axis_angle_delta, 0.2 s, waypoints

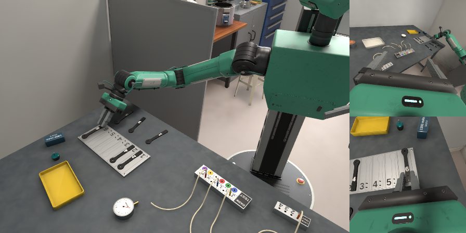R 441 -768 35, 65 -26 -71, -37 -93 0, 15. L 450 56 261, 40 -87 -29, -90 -44 5, 110. Base. Camera 1104 -200 721, -74 -27 -62, -34 94 0

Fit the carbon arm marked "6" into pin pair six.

right position: -0.2 0.0 -0.3; rotation: -0.63 -0.78 0.04 0.1; gripper: 0.0
left position: 0.0 0.0 0.0; rotation: -0.60 -0.80 0.07 0.1
